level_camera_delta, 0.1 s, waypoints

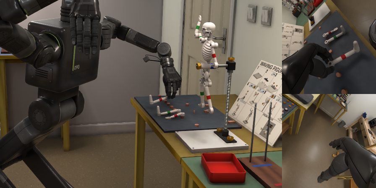R -125 188 1208, 0 100 0, 9 0 -100, 96, tips 15 -12 123, 21 106 124, 4 106 125, -13 107 122, -28 104 102. L 153 558 2127, 4 100 6, -33 -4 94, 13, tips 15 -34 124, 24 -61 125, 6 -61 125, -10 -41 56, -22 -41 51. Base. Camera 617, 1 25 97, 100 -3 0

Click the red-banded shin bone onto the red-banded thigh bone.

R501500500500499501500 L528478460511508491488t501484495i499507498m500508496r499498499l500500500 B500500499
